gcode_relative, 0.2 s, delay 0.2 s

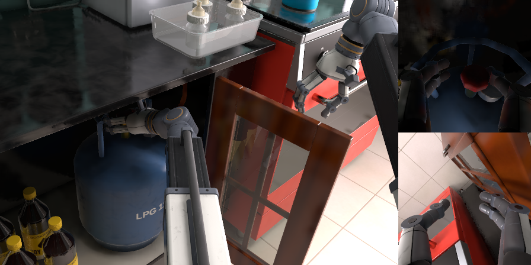R 664 -83 710, -2 24 -97, -14 96 24, 52, tips 0 -35 146, 12 34 146, -12 34 146. L 767 392 571, 62 69 -38, 74 -67 0, 62, tips 0 45 146, 12 -34 147, -12 -34 147. Camera -130 227 1174, 82 -5 -58, 1 -100 10

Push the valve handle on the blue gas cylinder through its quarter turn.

T1 G91 G1 X-0.1 Y0.2 Z0.0 A0.0 B0.0 C0.0 S52.0
T2 G91 G1 X-2.9 Y-4.0 Z0.1 A0.0 B0.0 C0.0 S47.0
T2 M100 (thumb) 0.0 -3.9 -1.1
